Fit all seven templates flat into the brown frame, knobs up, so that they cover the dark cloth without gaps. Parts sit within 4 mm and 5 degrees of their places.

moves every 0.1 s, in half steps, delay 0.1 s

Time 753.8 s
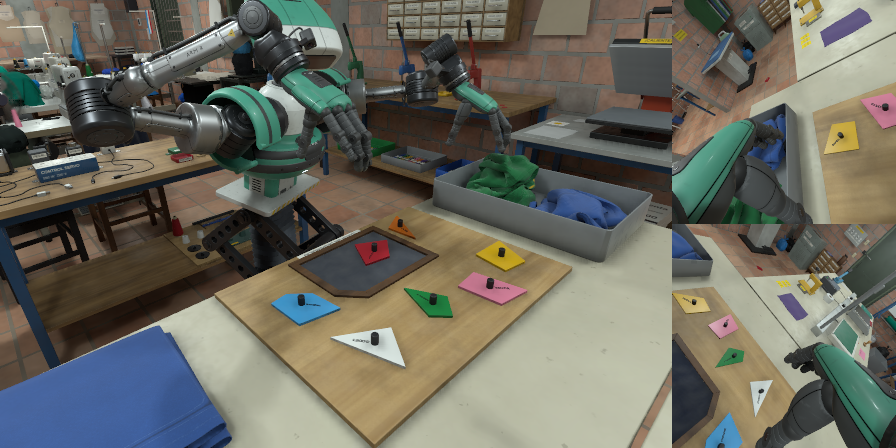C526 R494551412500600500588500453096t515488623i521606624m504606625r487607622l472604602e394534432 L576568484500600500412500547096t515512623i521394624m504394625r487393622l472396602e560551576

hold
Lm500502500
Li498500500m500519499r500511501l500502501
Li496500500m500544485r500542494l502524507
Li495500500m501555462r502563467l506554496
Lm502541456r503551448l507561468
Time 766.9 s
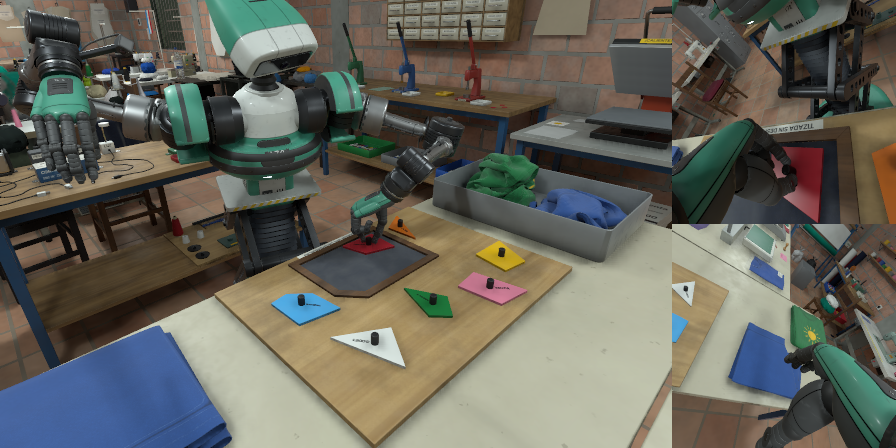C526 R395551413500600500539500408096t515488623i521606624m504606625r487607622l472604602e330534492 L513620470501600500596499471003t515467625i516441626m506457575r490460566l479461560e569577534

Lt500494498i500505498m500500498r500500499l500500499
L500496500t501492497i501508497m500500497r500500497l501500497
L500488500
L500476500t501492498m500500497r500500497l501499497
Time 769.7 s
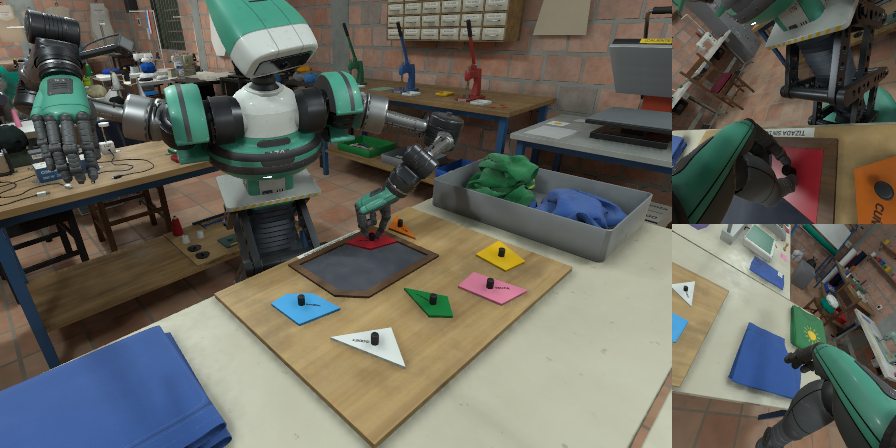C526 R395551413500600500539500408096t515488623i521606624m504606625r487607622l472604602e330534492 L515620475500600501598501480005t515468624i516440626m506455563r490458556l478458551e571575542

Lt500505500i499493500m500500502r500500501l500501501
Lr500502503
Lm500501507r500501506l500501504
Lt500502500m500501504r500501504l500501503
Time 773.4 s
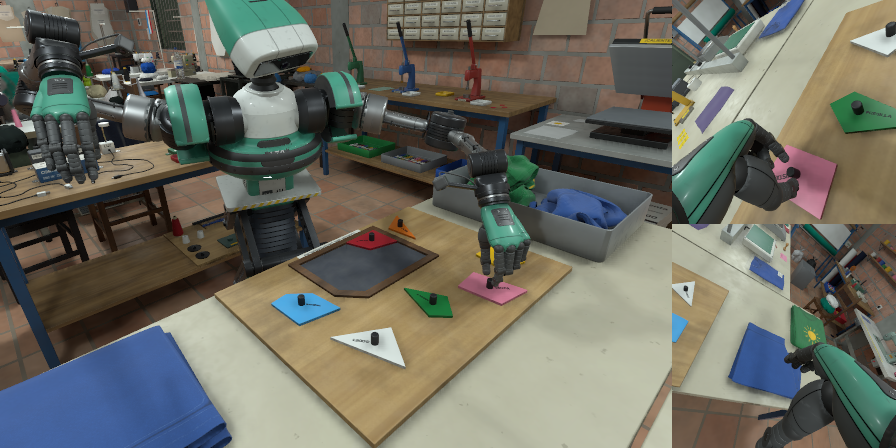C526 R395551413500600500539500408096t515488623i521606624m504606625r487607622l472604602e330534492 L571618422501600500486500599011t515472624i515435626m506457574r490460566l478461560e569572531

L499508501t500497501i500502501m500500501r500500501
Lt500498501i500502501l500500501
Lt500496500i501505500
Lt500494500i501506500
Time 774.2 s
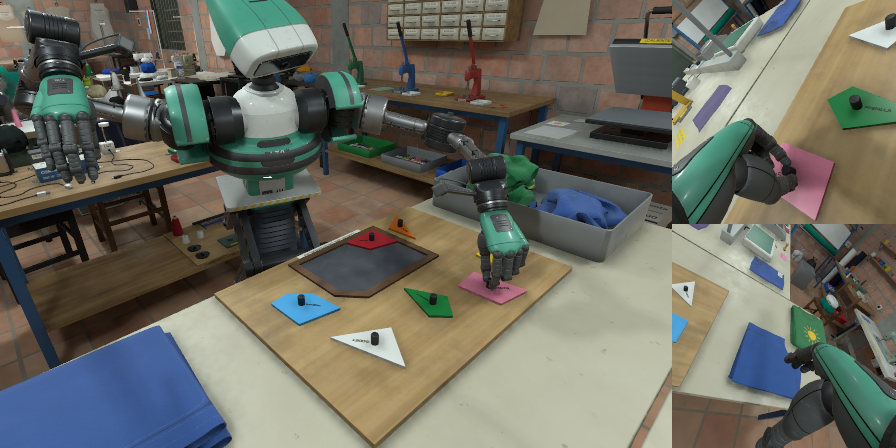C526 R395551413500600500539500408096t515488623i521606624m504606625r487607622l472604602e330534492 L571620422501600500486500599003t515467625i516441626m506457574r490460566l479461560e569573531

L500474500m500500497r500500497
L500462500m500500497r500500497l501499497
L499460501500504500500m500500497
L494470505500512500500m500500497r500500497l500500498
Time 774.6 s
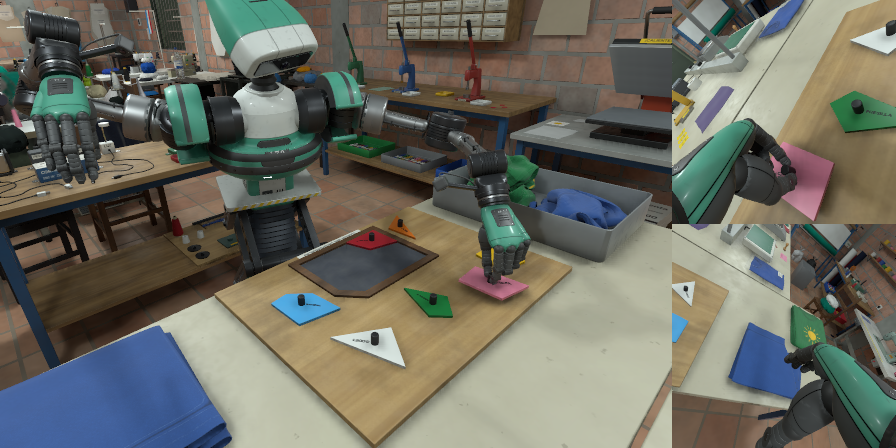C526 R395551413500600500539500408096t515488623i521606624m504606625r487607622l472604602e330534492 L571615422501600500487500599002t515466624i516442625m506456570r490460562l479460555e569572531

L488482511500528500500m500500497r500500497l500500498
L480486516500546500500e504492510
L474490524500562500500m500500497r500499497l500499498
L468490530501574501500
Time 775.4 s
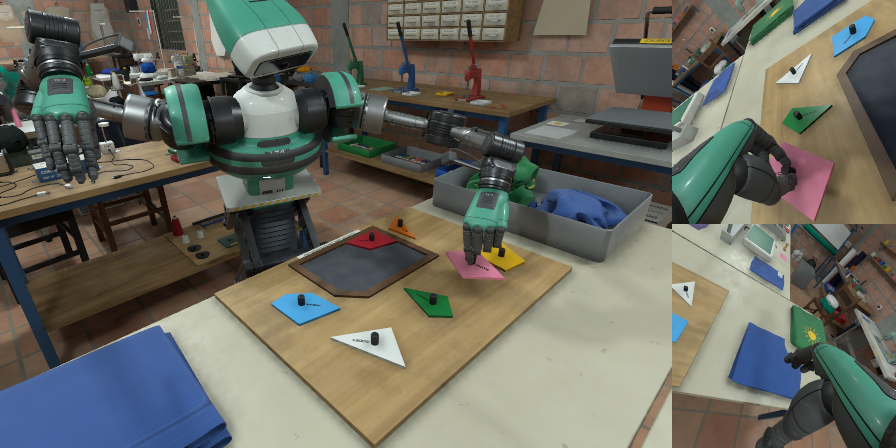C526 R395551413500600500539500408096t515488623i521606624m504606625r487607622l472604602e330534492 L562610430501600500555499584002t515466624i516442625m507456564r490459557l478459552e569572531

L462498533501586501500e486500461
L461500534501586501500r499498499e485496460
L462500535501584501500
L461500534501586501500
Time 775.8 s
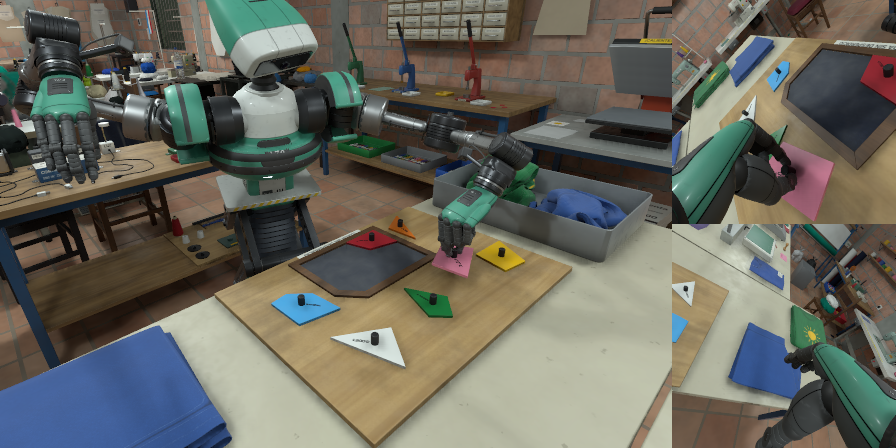C526 R395551413500600500539500408096t515488623i521606624m504606625r487607622l472604602e330534492 L554610437501600499592499539002t515466624i516442625m507455563r490458556l478458551e567572524

L462500533501586499500
L462500533501586499500
L463500534503584500500e482490463
L463502534503584500500e487472468
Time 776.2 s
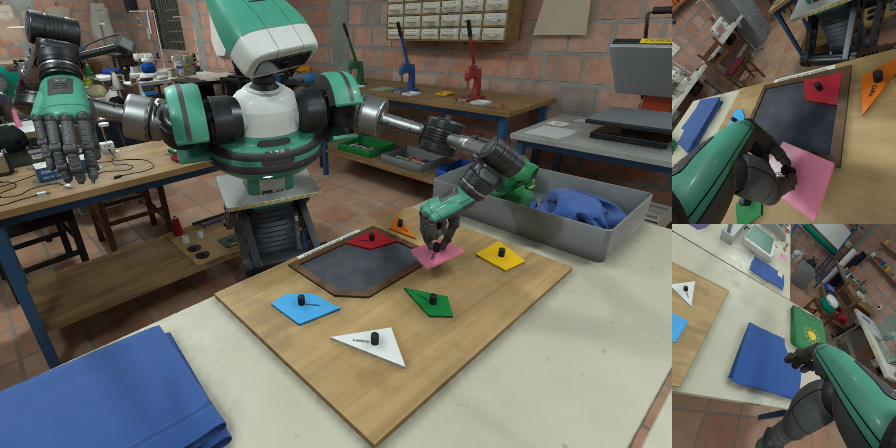C526 R395551413500600500539500408096t515488623i521606624m504606625r487607622l472604602e330534492 L546610443501600499598499481002t515466624i516442625m507455563r490457556l478458551e563572516

L463502534501584499500e492456474
L461504534501584499500e494448476
L463506534503584500500e492444477
L463506534503584500500e489440480
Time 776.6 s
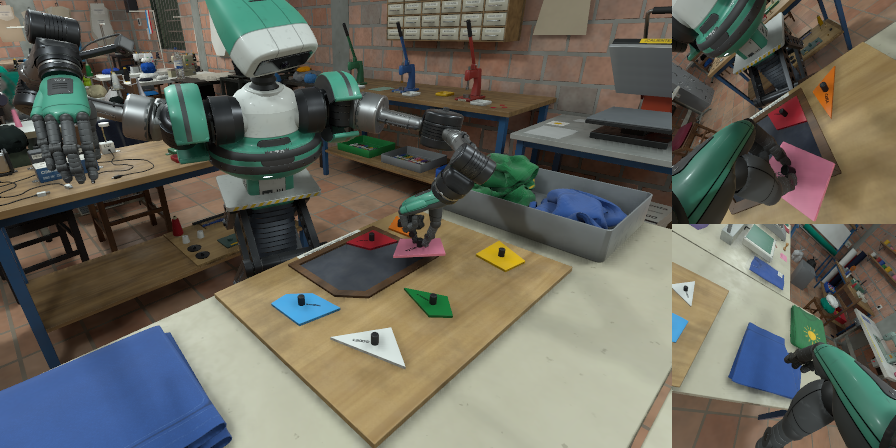C526 R395551413500600500539500408096t515488623i521606624m504606625r487607622l472604602e330534492 L538611451501600499566499425002t515466624i516442625m507455563r490457556l478458551e561562510

L466504531501580501500e488438481
L469504529500572500500e488442487
L475508523500556500500e488456487
L484506515500538500500e492472494
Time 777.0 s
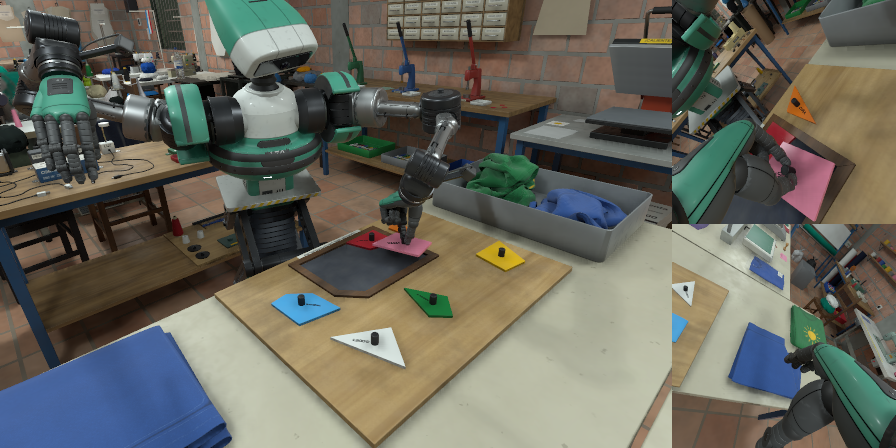C526 R395551413500600500539500408096t515488623i521606624m504606625r487607622l472604602e330534492 L532612456500600500523500403002t515466624i516442625m507455563r490457556l478458551e559553507

L491506508501520501500e496494496
L497502503501508501500
hold
hold
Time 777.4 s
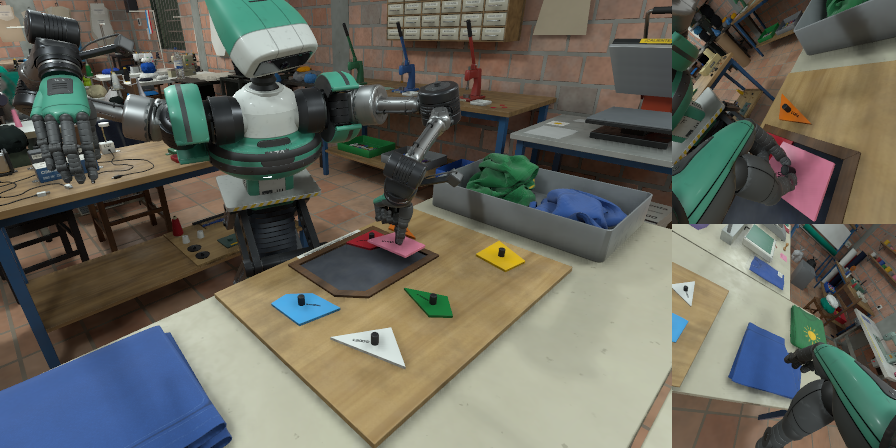C526 R395551413500600500539500408096t515488623i521606624m504606625r487607622l472604602e330534492 L529614458500600500504500400002t515466624i516442625m507455563r490457556l478458551e558550506

hold
L499510501501496501500
L500520503501494504500
L501524501
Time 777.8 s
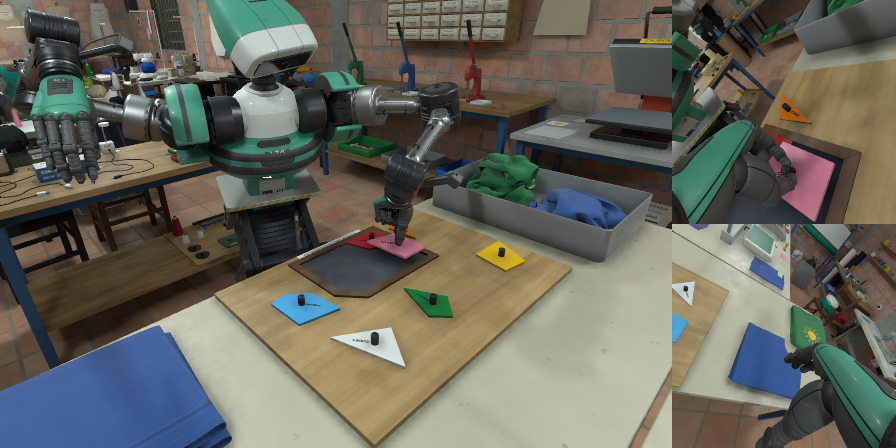C526 R395551413500600500539500408096t515488623i521606624m504606625r487607622l472604602e330534492 L529615458498600501507501400002t515466624i516442625m507455563r490457556l478458551e558551506

L500518500
L500514500
L500510500
L500508500
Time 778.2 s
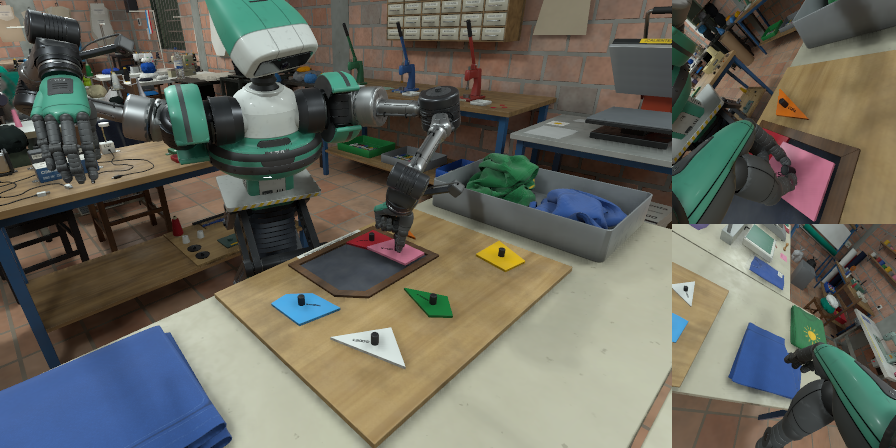C526 R395551413500600500539500408096t515488623i521606624m504606625r487607622l472604602e330534492 L529619458498600501507501400002t515466624i516442625m507455563r490457556l478458551e558553506

L501506501
L505504506
L510502507
L510500507
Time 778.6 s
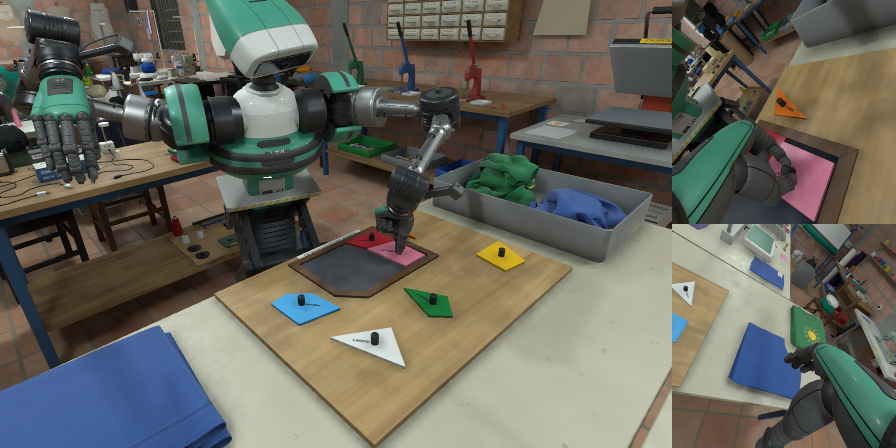C526 R395551413500600500539500408096t515488623i521606624m504606625r487607622l472604602e330534492 L530620459498600501507501400002t515466624i516442625m507455563r490457556l478458551e559554507

L508500506t501493498i501506498
L506502503t500498499i500502499
Lt500501500i500499500
L500502500t500501500i500499500
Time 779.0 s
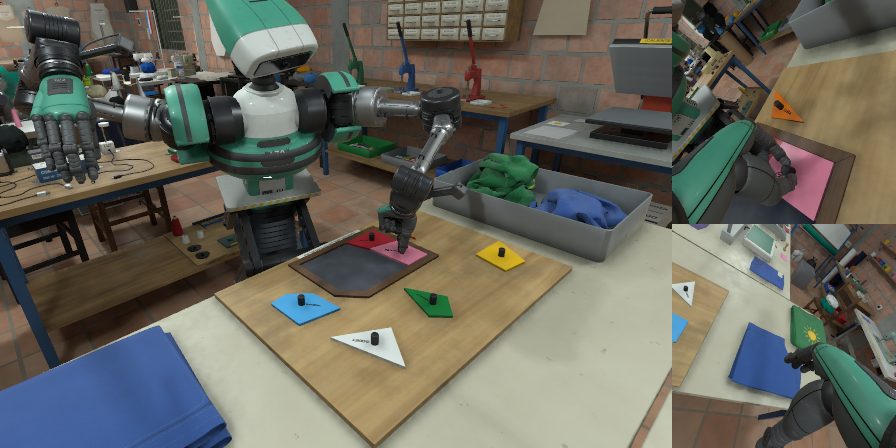C526 R395551413500600500539500408096t515488623i521606624m504606625r487607622l472604602e330534492 L531620460498600501507501400004t515467624i516441625m507455563r490457556l478458551e559554508

Lt500502500i500498500
Lt500502500i500498500
Lt500506500i499494500m500500502r500501501l500501501
Li499494500r500501502l500500503
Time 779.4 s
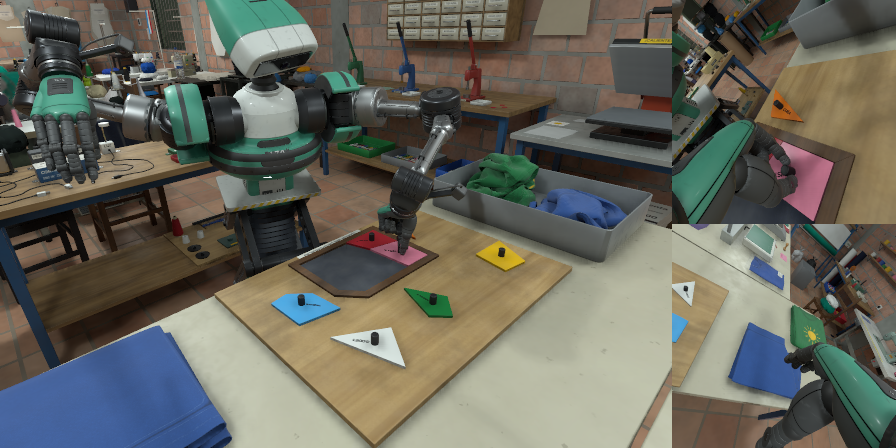C526 R395551413500600500539500408096t515488623i521606624m504606625r487607622l472604602e330534492 L531621460498600501507501400007t515469624i516439625m507455563r490457556l478458551e559554508

Lm500501507r500502506l500501503
Lm500501504r500501504l501502506
L500494500i500499500m500501507r500503504
L500484500m499500505r500502503l500500503
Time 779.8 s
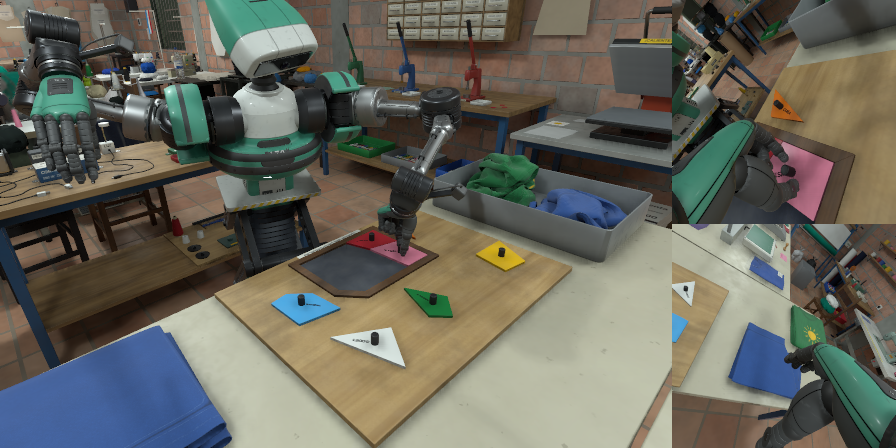C526 R395551413500600500539500408096t515488623i521606624m504606625r487607622l472604602e330534492 L531621460498600501507501400014t515473624i515433625m507456568r490459561l478460556e559554508

L500472500m499500505r500501503l500500502
L500462500e500478503
L500462497500496500500
L496472490500488500500r500499501l501500501
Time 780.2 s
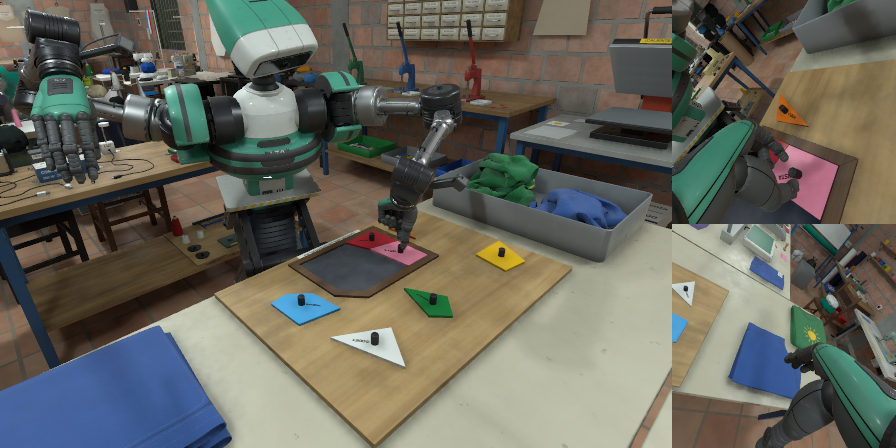C526 R395551413500600500539500408096t515488623i521606624m504606625r487607622l472604602e330534492 L531615459498600500507501400014t515474624i515432625m506457574r490461564l478461559e560552508

L492484477501474499500r500499501
L489490459501456499500r500499501
L485492443501440499500r500500501
L480494434500428500500r500500501e477506469
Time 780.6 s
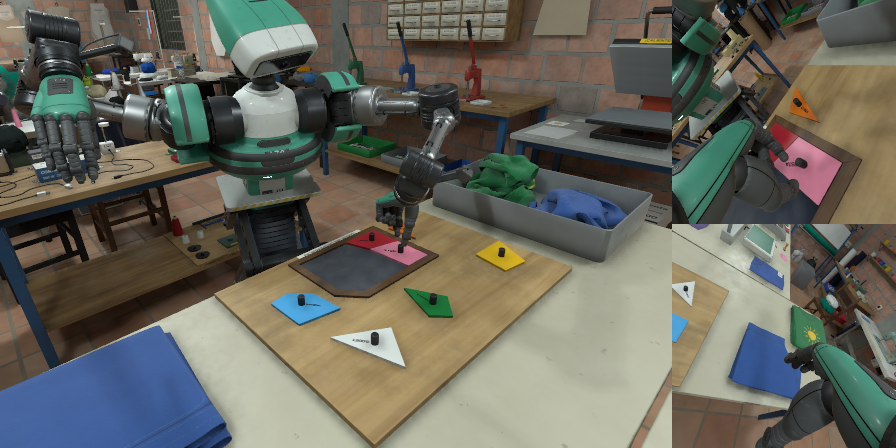C526 R395551413500600500539500408096t515488623i521606624m504606625r487607622l472604602e330534492 L529611452498600501535502406014t515474624i515432625m506457574r490460565l479460560e557551504

L477496428500422500500e477506472
L477498426499420499500e480508475
L477500426500420497500e482510481
L479500427500420497500e488508487
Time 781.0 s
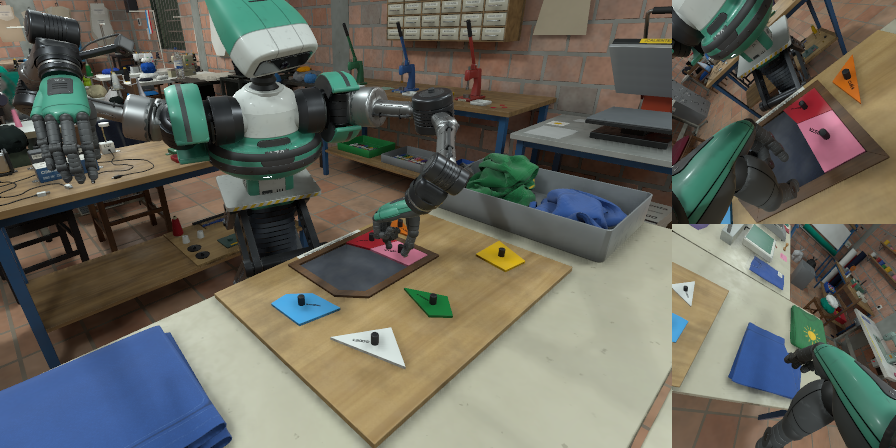C526 R395551413500600500539500408096t515488623i521606624m504606625r487607622l472604602e330534492 L525611439498600501574502433014t515474624i515432625m506457574r490460566l479460560e553552500

L477498426499418499500e493504493
L479500424499418499500e495502494
L477500426499420499500e497500497
L479500427499420499500e500496500
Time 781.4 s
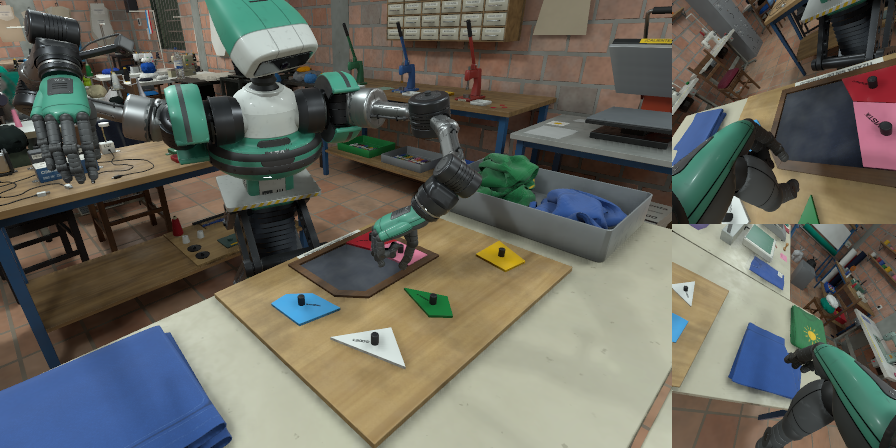C526 R395551413500600500539500408096t515488623i521606624m504606625r487607622l472604602e330534492 L521611424499600501599501483014t515474624i515432625m506457574r490460566l479460560e550554497

L479500427497418500500e503492500
L479500424497418500500e500488503
L477502426499418499500e494484497
L477504426499420499500e486478491
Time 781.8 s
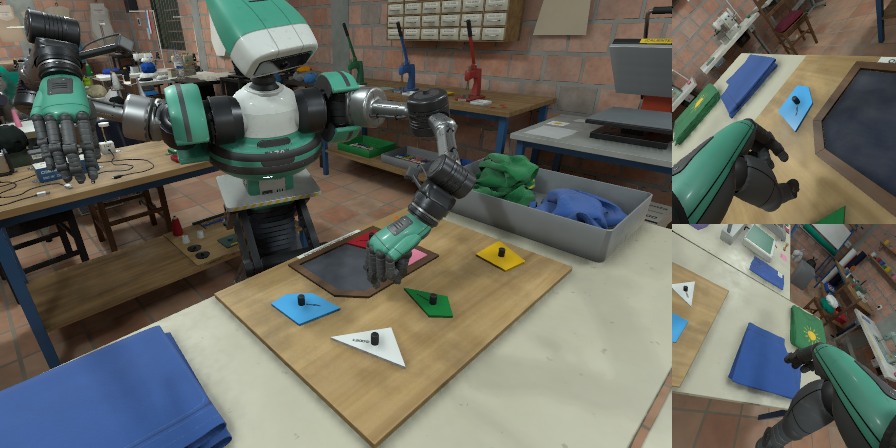C526 R395551413500600500539500408096t515488623i521606624m504606625r487607622l472604602e330534492 L516611407499600501589500545014t515474624i515432625m506457574r490460566l479460560e549552496

L477504426497420497500
L480504426497418497500
L479504430497422497500
L481504436497430497500
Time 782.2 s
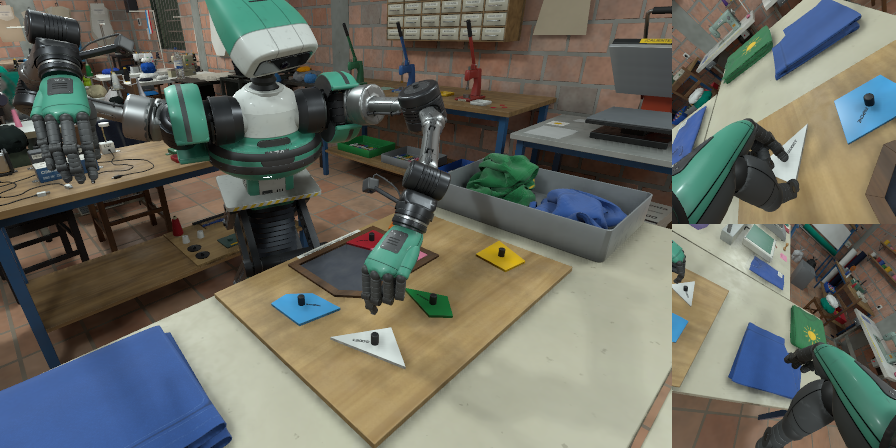C526 R395551413500600500539500408096t515488623i521606624m504606625r487607622l472604602e330534492 L512612394499600501558499582014t515474624i515432625m506457574r490460566l479460560e545548493

L485504448497446497500
L490504466499462499500e465494480
L496504481499478499500
hold
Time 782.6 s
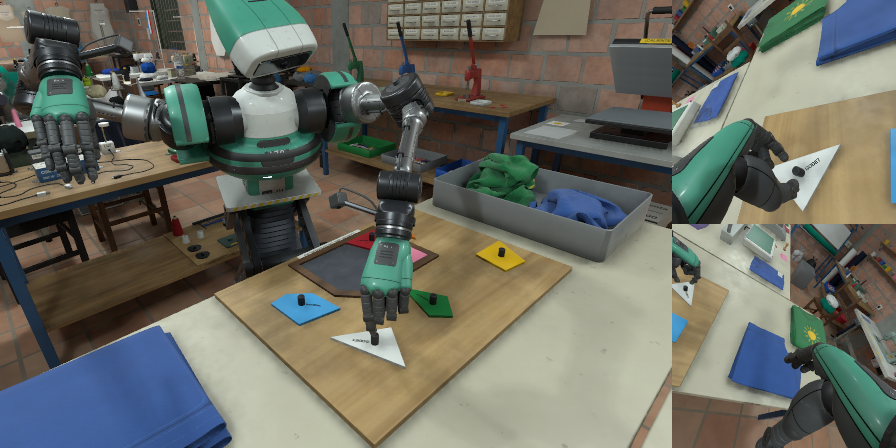C526 R395551413500600500539500408096t515488623i521606624m504606625r487607622l472604602e330534492 L509613385500600501526499597014t515474624i515432625m506457574r490460566l479460560e535544487

hold
hold
hold
L497516500497500500500
L496532498t500498500i500502500e506528497
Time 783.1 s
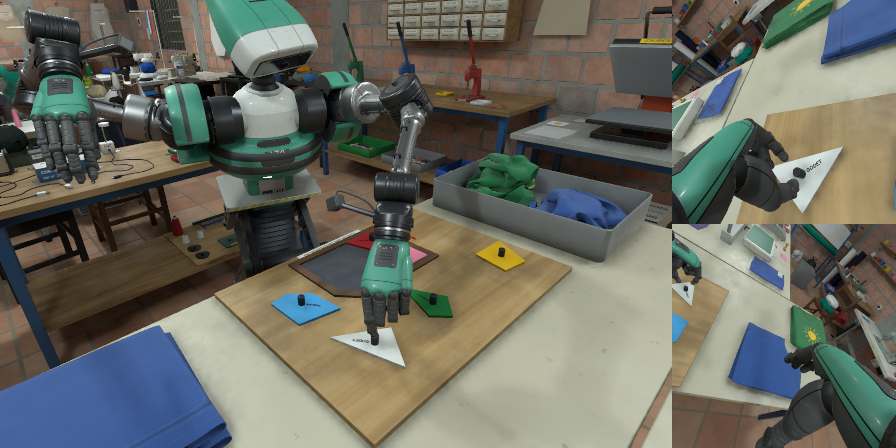C526 R395551413500600500539500408096t515488623i521606624m504606625r487607622l472604602e330534492 L510613385500600500525500597014t515474624i515432625m506457574r490460566l479460560e534544487

L497536500t500497500i500503500e507532499
L500528500t501494499i501506499m500500498r500499498l500500498e504526499
L501516499t500497500i500504500m500500501r500499500l500501500e501516499
L500508500t500497500i500504500m500500501
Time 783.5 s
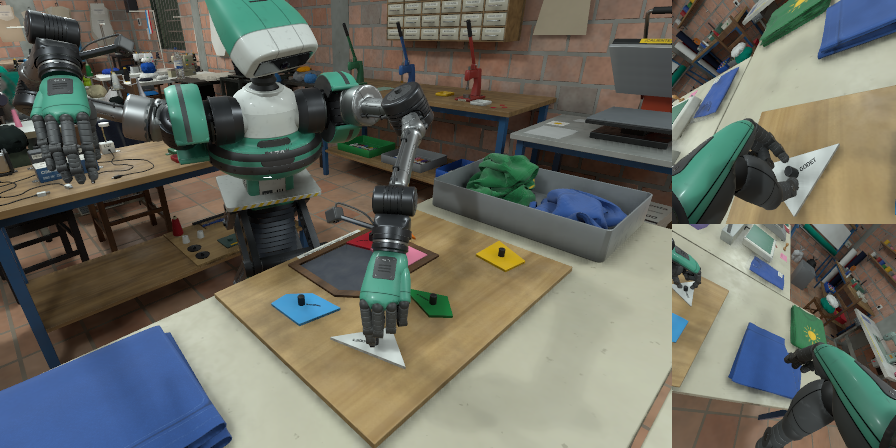C526 R395551413500600500539500408096t515488623i521606624m504606625r487607622l472604602e330534492 L509619384500600499525501597010t515471624i516435625m506457573r490460566l479460559e535549487

Lt500498501r500500501l500500501
Lt500497500i500504500
Lt500496500i500504500
Lt499495500i500504500
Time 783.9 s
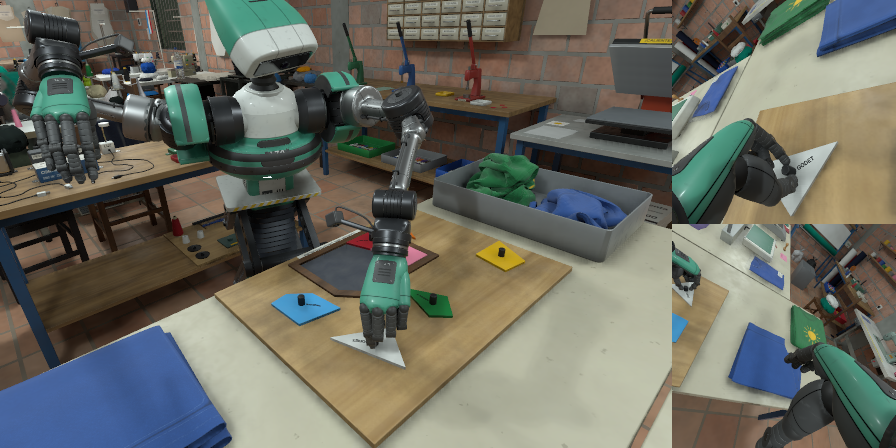C526 R395551413500600500539500408096t515488623i521606624m504606625r487607622l472604602e330534492 L509620384500600499525501597005t515468624i516439625m506457574r490459566l478461560e535550487

Lt500498499i500502499
L500496500t500494498i501506498m500500498r500500499l501500499
L500490500t501492497i501508497m500500497r500500497l501500497
L500476500
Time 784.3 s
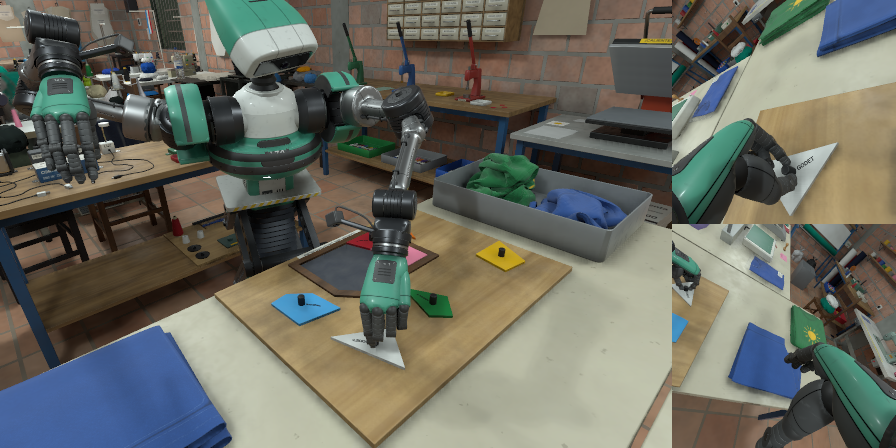C526 R395551413500600500539500408096t515488623i521606624m504606625r487607622l472604602e330534492 L509620384500600499525501597003t515466624i516441625m506456574r490459566l479461559e535550487

L501462501t501492498i501508498m500500497r500500497l501500497
L501458507500504500500m500500497r500500497l501500498
L502464520500508500500m500500497l500500498
L506476541500518500500m500500497r500500497l500500498
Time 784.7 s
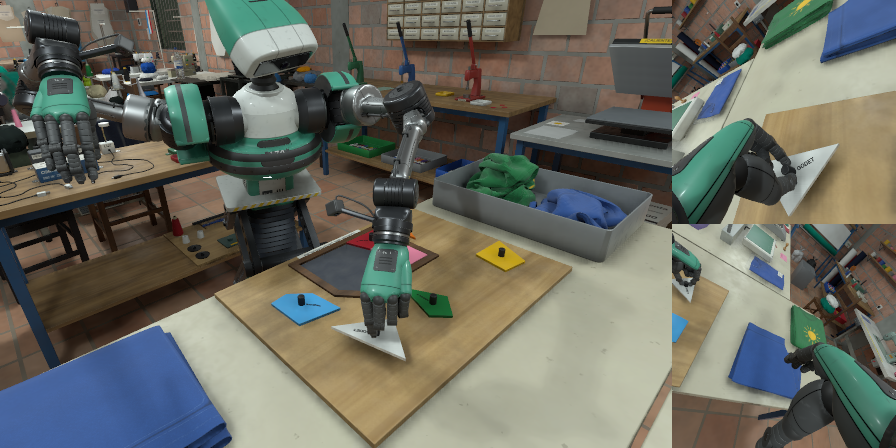C526 R395551413500600500539500408096t515488623i521606624m504606625r487607622l472604602e330534492 L510614385500600499526501597002t515466624i516442625m506456570r490460562l479461556e537547488

L513486567500530500500e559484543
L516492591500542500500m500500497r500499497l500499498e575490564
L518496611501550501500e582506574
L520498621503554500500m500500497r500499498l500499498e579518579
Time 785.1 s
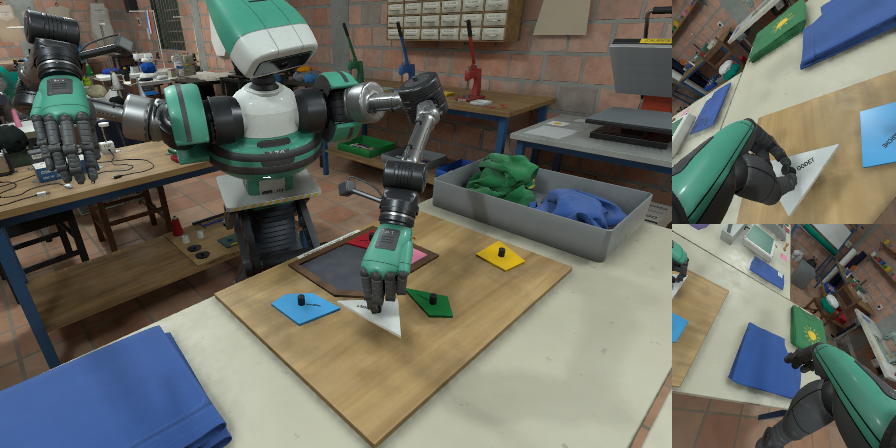C526 R395551413500600500539500408096t515488623i521606624m504606625r487607622l472604602e330534492 L512610399501600498547501588002t515466624i516442626m506456567r490459558l479460553e552544500

L521498622503556500500e571524582
L521500622501558501500m500500497r499499498l500499499e561524583
L521504622503558503500e551522581
L520508618503554500500
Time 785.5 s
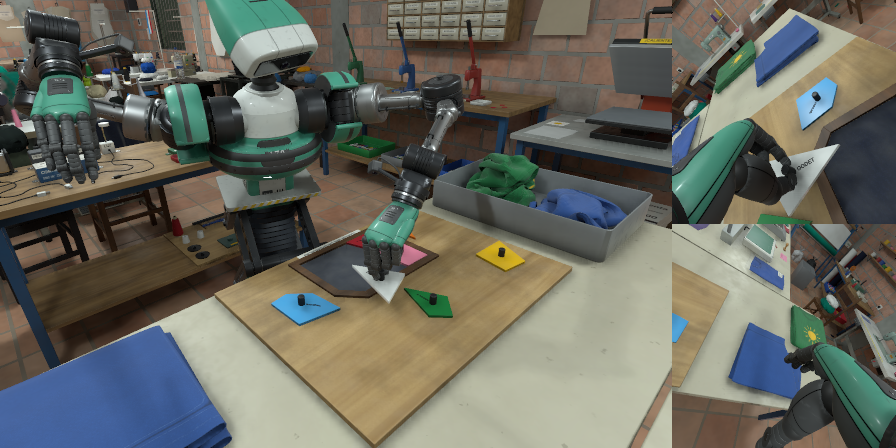C526 R395551413500600500539500408096t515488623i521606624m504606625r487607622l472604602e330534492 L515610421501600498573501568002t515466624i516442626m506456564r490458557l478459552e562547513

L517510607503548500500
L514512585503538500500
L509514557504528502500
L504512531503516500500
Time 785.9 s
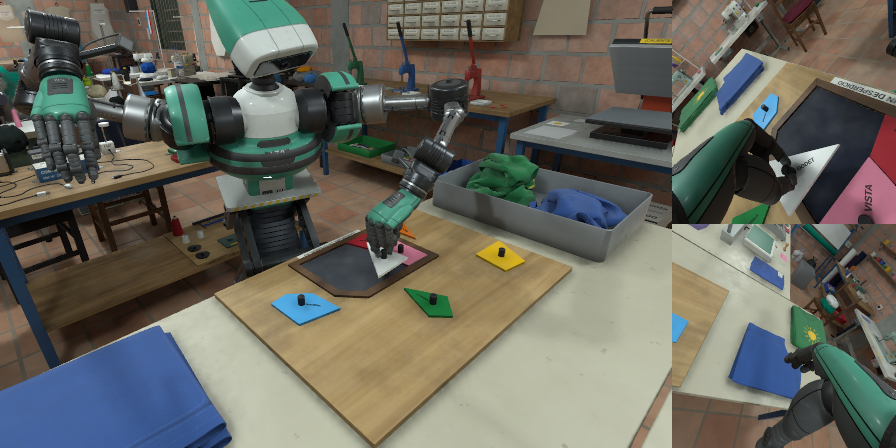C526 R395551413500600500539500408096t515488623i521606624m504606625r487607622l472604602e330534492 L519612442501600498591500541002t515466624i516442626m506456563r490458556l478459551e569551527

hold
L500500503
hold
hold
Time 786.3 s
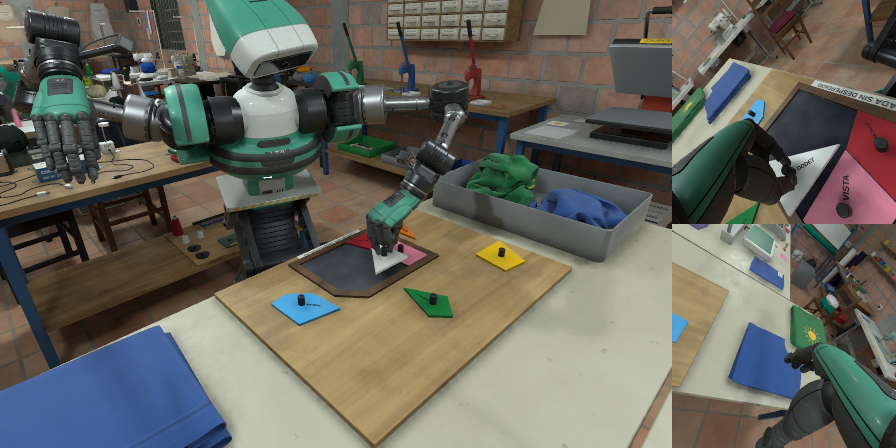C526 R395551413500600500539500408096t515488623i521606624m504606625r487607622l472604602e330534492 L520614446501600499594500534002t515466624i516442626m506456563r490458556l478459551e570552529

L501510501498496504500
L501520504498490507500
L501524504497492506500
L500522503
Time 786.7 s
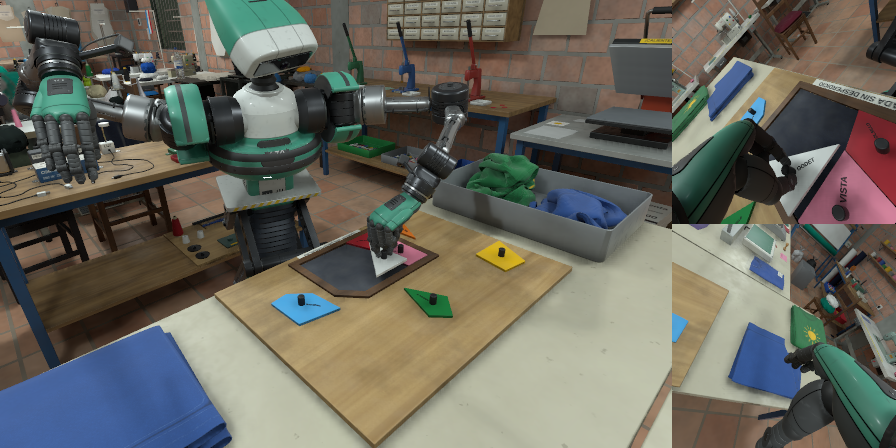C526 R395551413500600500539500408096t515488623i521606624m504606625r487607622l472604602e330534492 L520617446497600498592503538002t515466624i516442626m506456563r490458556l478459551e570554531

L500516500
L500514500
L504508499
L508504500
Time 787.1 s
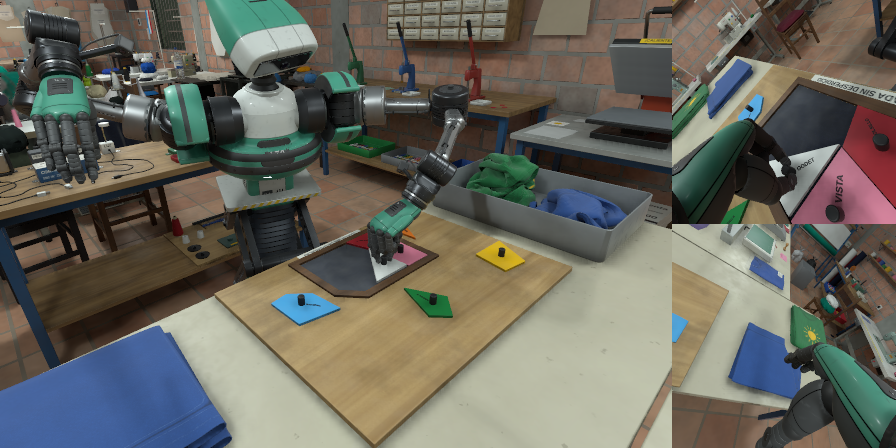C526 R395551413500600500539500408096t515488623i521606624m504606625r487607622l472604602e330534492 L520620446497600498592503538002t515466624i516442626m506456563r490458556l478459551e570555530

L508498500
L506500500t502494498i501506498m500499500r500499500e500494500
Lt500498499i500502499m500499500
L500502500t500501500i500499500m500501500r500501500
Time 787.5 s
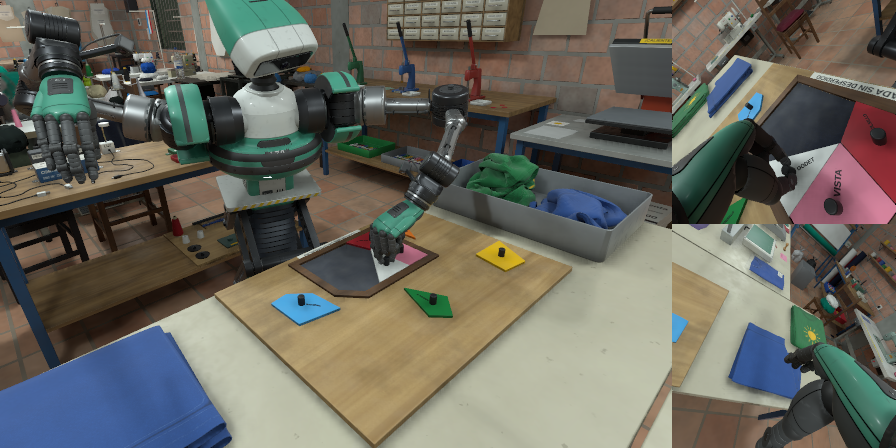C526 R395551413500600500539500408096t515488623i521606624m504606625r487607622l472604602e330535492 L521620446497600498592503538003t515466624i516442625m506455563r490457556l478459551e570555531

Lt500501500m500501500r500501500
L501502501t500502500i500498500
Lt500502500i500497500
Lt500505500i499493500m500500502r500500501l500501501
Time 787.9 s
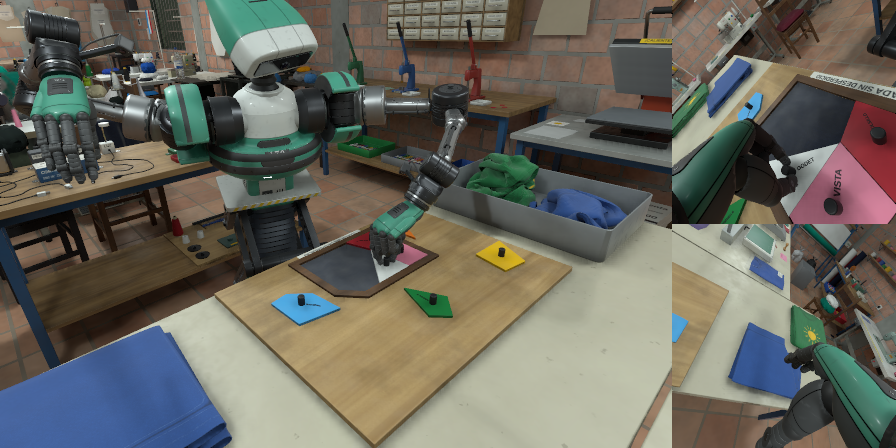C526 R395551413500600500539500408096t515488623i521606624m504606625r487607622l472604602e330534492 L521620446497600498592503538005t515468624i516440626m506456563r490458556l478459551e570555531

Lt500505500i499493500r500501502l500501504
Lm500501506r500501506l500501503
Lr500501504l501502504
L500494500m500500503r500500503l501502503
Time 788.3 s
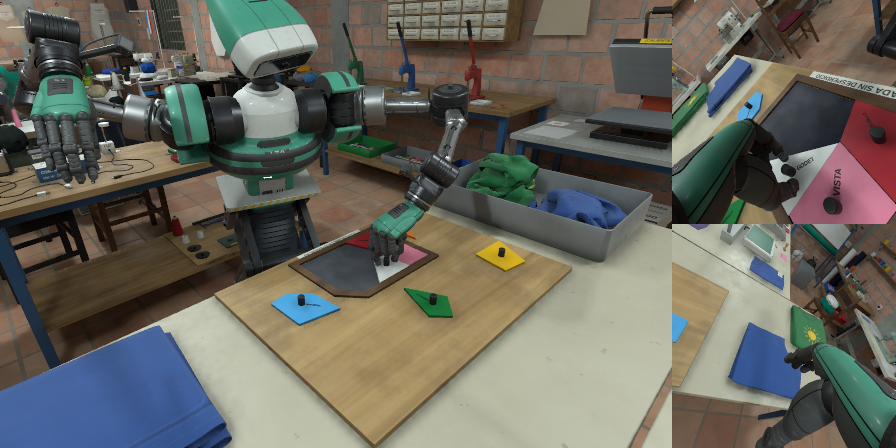C526 R395551413500600500539500408096t515488623i521606624m504606625r487607622l472604602e330534492 L521620446497600498592503538013t515473624i515432626m506457567r490460560l478460555e570555531

L500484500i500501500m500500502r500500502l501501503
L500472500m500500502r500500502
L500462500r500500502l501500502
L501460507500498500500m500500502r500500502
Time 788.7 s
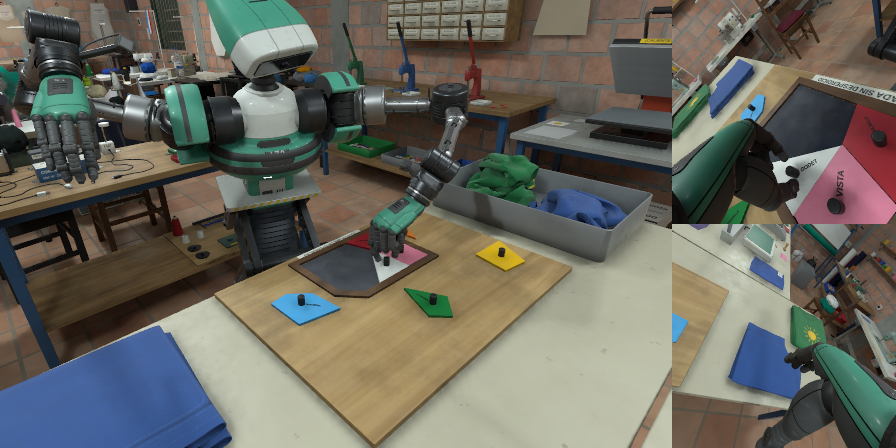C526 R395551413500600500539500408096t515488623i521606624m504606625r487607622l472604602e330534492 L521617446497600498592503538014t515473624i515432626m506457570r490460563l479461558e571554531

L505468517500496500500m500500502r500500502l500500501
L511480539500494500500m500500502r500500502
L519488562501490499500m500500502
L526494587503486500500
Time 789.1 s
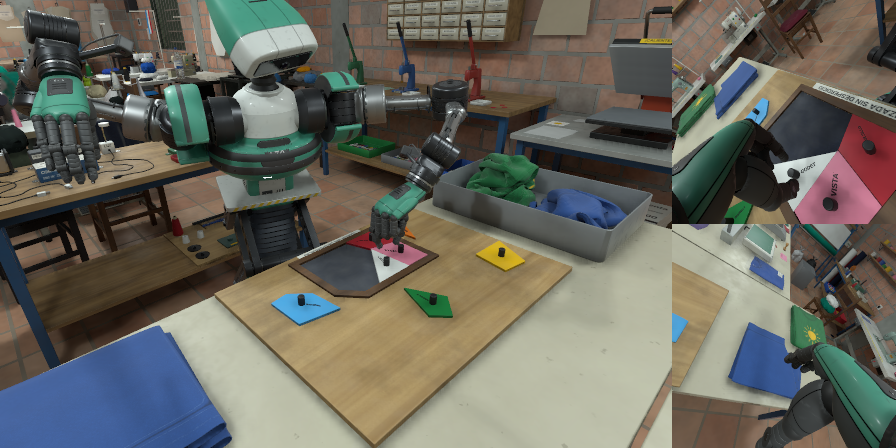C526 R395551413500600500539500408096t515488623i521606624m504606625r487607622l472604602e330534492 L523611451498600497591503541013t515473624i515432626m507458572r490460566l479462559e572553536

L531498604503484500500m500499502
L534498613501482499500
L535500615503482497500
L533502609504482499500
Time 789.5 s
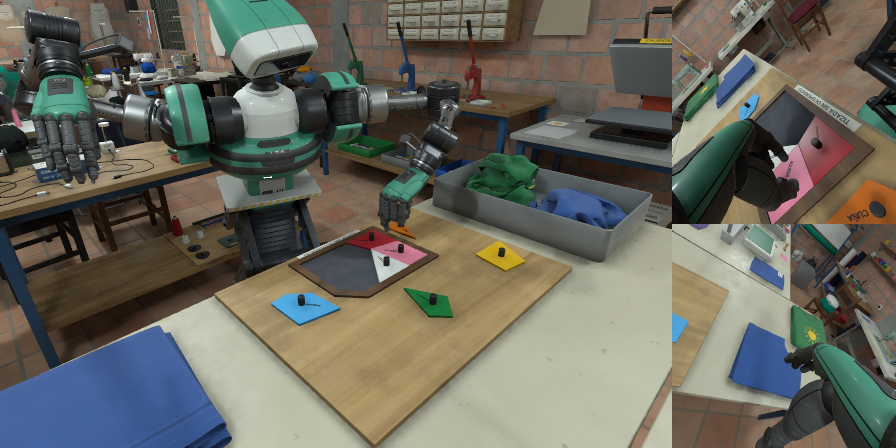C526 R395551413500600500539500408096t515488623i521606624m504606625r487607622l472604602e330535492 L530611475499600498585502553014t515473624i515433626m507457574r490460566l479462559e572557566

L532506599504484499500
L524510579503488500500e457526592
L516512553501492499500
L510510529
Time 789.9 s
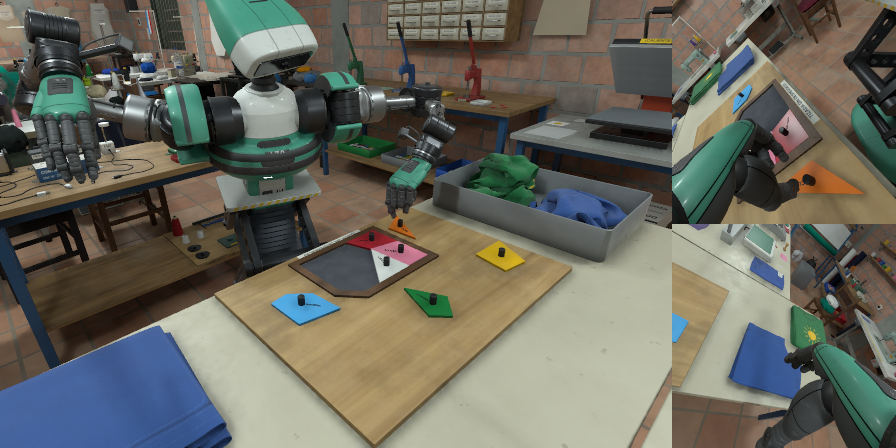C526 R395551413500600500539500408096t515488623i521606624m504606625r487607622l472604602e330535492 L535612490499600499580501560014t515473624i515433626m507457574r490460566l479462559e565561584

hold
hold
hold
L499516501
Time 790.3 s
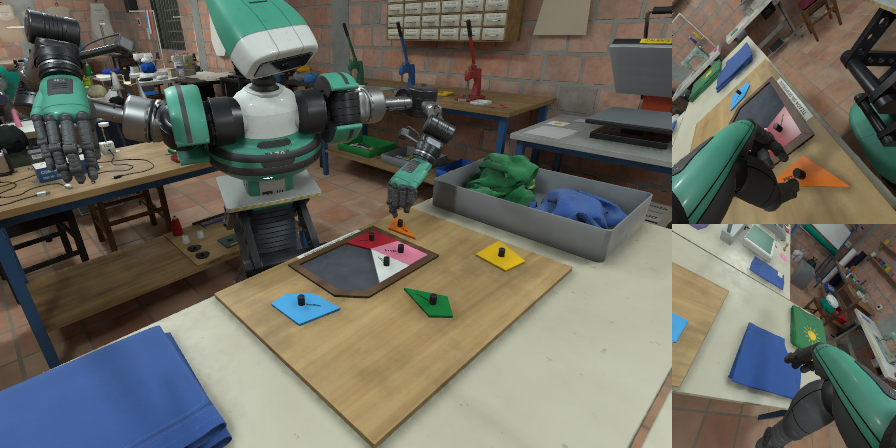C526 R395551413500600500539500408096t515488623i521606624m504606625r487607622l472604602e330535492 L536613493500600500579500561014t515473624i515433626m507457574r490460566l479462559e563562588

L497532503500500497500t500498500i500503500
L499536501t500497499i500504499r500500499
L499526499t501493499i501508498m500500497r500500497l501499498
L500516500t500497500i500505500m499500500r500500501l500499500
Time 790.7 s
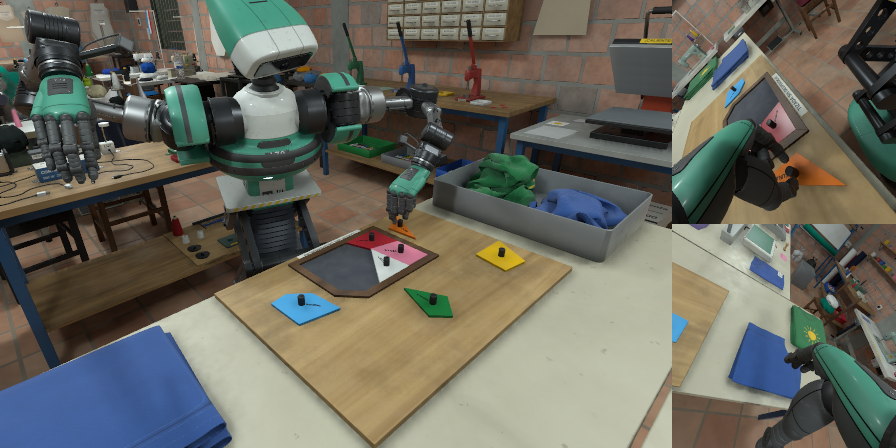C526 R395551413500600500539500408096t515488623i521606624m504606625r487607622l472604602e330535492 L535619493501600500579499561010t515471624i515436625m507457574r490460566l479461559e563562587

L500510500t500498501m500500501r500500501l500500501
Lt499499501i500502501
L500500500t500497500i501505500
Lt500495500i501505500
